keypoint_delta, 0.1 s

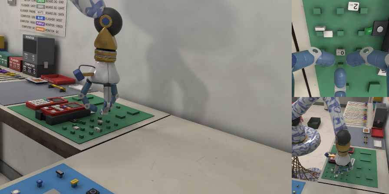R -101 229 660, 0 100 -1, -43 1 90, 18, tips 0 -17 133, 15 9 132, -15 8 133. Base. Camera 1122, 3 24 97, 99 -13 0

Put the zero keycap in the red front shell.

R500509500t500501501i500500500m500500500 B500500500
